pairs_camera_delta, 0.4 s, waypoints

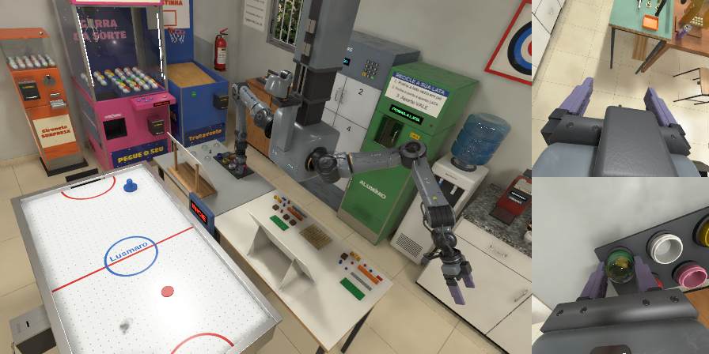R -192 -52 2166, -13 79 60, -51 -57 65, 48. L 697 405 1069, 38 92 4, -73 33 -60, 94. Base. Camera 1322, 13 -79 -60

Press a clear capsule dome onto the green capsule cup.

R: position x=+2 y=-6 z=-4 rotation rx=+0.0 ry=+0.0 rz=-0.1 grip=-10 | L: position x=+0 y=+0 z=+0 | base forward=+0 left=+0 turn_left=+0.0
